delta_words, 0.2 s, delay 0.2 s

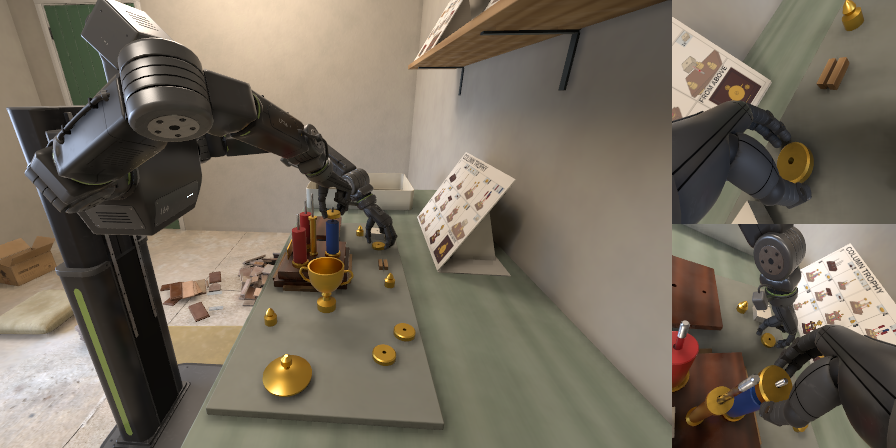R -7 261 730, -1 100 1, 76 0 65, 35, tips 13 14 104, 20 62 106, 5 61 106, -8 35 47, -18 35 43. L 131 407 856, 0 100 0, -83 0 56, 49, tips 13 -8 105, 20 -69 105, 5 -71 105, -8 -34 56, -18 -33 50. Base. Camera 440, 0 37 93, 100 0 0

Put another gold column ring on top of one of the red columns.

R down 15 tipaway 0 close 14t500501500i500500500m500500500r500500500l500500500 L down 5 tipaway 0 close 13t500493500i500507500m500508500r500500500l501500500 B500500500
